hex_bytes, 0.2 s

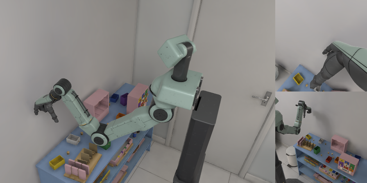R -445 954 1069, 0 100 0, -92 0 38, 82, tips 19 -13 147, 19 124 149, 8 52 90, -13 48 80. Base. Camera 1375, 4 57 82, 100 -8 0

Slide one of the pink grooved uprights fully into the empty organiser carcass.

7F27A88497DE7E275A68680185B807800785808800800800800800800800800800
